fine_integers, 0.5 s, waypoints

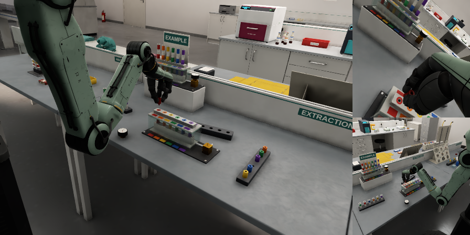R 531 189 168, 5 1 -100, 98 19 5, 4, tips 19 44 148, 31 64 150, 8 69 150, -13 52 67. Base. Camera -93 -591 587, 61 65 -45, 74 -66 5
53139,18866,16835,19795,23952,608,387,1947,4354,14789,3108,6369,14984,837,6933,15003,-1335,5209,6721,0,0,0

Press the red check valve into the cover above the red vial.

53124,19064,14800,19752,24063,489,0,1998,5631,14366,2909,5731,14760,794,5950,14512,-1334,5217,6724,2,0,2
